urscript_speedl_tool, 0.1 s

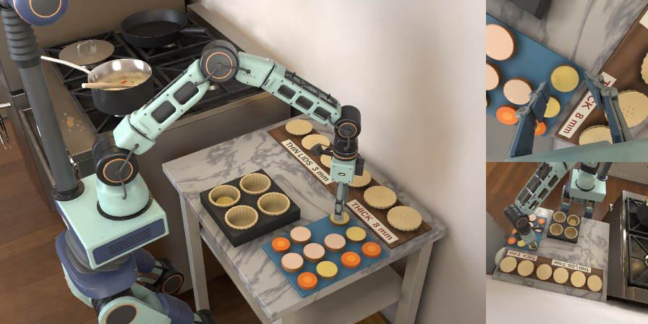R 228 1080 1168, 0 100 0, 28 0 96, 64. Base. Camera 1941, -3 62 79, 100 4 0

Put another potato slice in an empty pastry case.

speedl(in_tool([-0.001, -0.015, 0.056, 0.00, 0.00, 0.00]), a=5)
rq_move(137)
set_base([0.000, 0.000, 0.00])
